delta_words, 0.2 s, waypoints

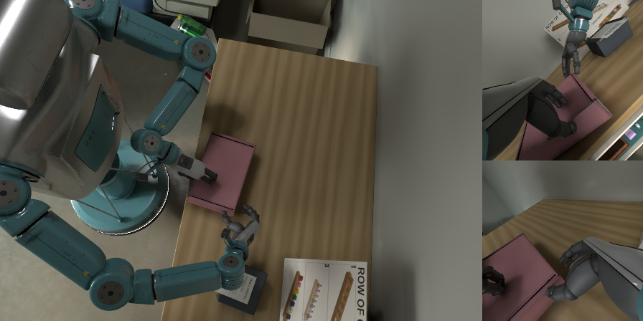R 69 1052 173, -39 60 70, 92 30 26, 56, tips 15 11 124, 21 82 126, 4 82 125. L -45 1041 271, 21 98 -6, -94 21 27, 43, tips 15 -19 124, 21 -76 125, 4 -78 125. Base. Camera 1919, 8 95 30, 100 -8 0

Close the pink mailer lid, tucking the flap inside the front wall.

R right 0 close 1t500500500i500500500m500500500 L down 4 tipaway 0 open 8t500506500i500496500m500499500 B500500500
